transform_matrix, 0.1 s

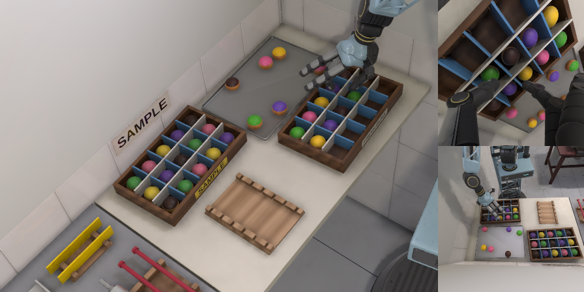R 527 -224 95, 24 19 -95, 76 58 31, 46, tips 0 -36 176, 30 123 159, 0 34 178, -30 124 157. Base. Camera 39 1065 1508, 39 -51 -77, -87 -48 -13
matrix: -0.605 0.758 0.243 0.527 0.796 0.576 0.186 -0.224 0.001 0.306 -0.952 0.095; gripper: 0.046; thumb: 0.000 -0.036 0.176; index: 0.030 0.123 0.159; middle: 0.000 0.034 0.178; ring: -0.030 0.124 0.157
base: 0.000 0.000 0.000

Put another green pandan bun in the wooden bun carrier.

matrix: -0.605 0.758 0.243 0.524 0.796 0.576 0.186 -0.224 0.001 0.306 -0.952 0.091; gripper: 0.049; thumb: 0.000 -0.039 0.176; index: 0.030 0.125 0.156; middle: 0.000 0.037 0.178; ring: -0.030 0.124 0.158
